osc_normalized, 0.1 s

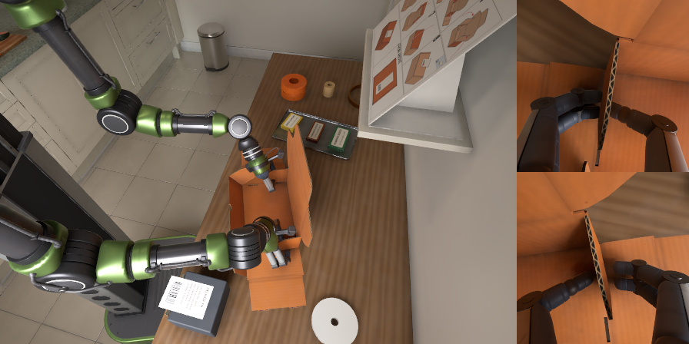R 563 -135 8, 46 -1 -89, -6 -100 -2, 24, tips 0 -21 129, 12 20 131, -12 22 129. L 564 101 7, 41 0 -91, 3 -100 1, 0, tips 0 6 126, 12 -8 129, -12 -9 129. Base. Camera 489 -457 812, 2 60 -80, 99 -9 -4

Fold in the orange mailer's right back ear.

[0.002, 0.003, -0.018, 0.000, 0.000, 0.000, 0.74, 0.000, 0.009, 0.000, 0.000, -0.009, 0.000, 0.000, 0.000, 0.000, 0.001, -0.001, 0.020, 0.000, 0.000, 0.000, 0.99, 0.000, 0.025, 0.010, 0.000, -0.025, 0.010, 0.000, -0.025, 0.007, 0.000, 0.000, 0.000]
